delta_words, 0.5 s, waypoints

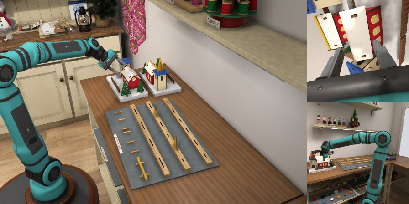R -207 743 1525, 65 71 28, -65 71 -27, 58. Base. Camera 893, -1 54 84, 100 2 0

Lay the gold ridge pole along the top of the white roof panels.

R right 16 up 19 near 104 tipnear 2 cw 1 tipleft 6 close 10 B500500500
